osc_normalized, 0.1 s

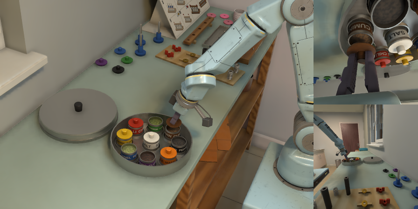R 459 117 85, 34 -1 -94, 0 100 -1, 14. Camera 77 1107 920, 33 -73 -59, -89 -44 5

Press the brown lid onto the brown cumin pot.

[0.000, 0.000, 0.000, 0.000, 0.000, 0.000, 0.99]
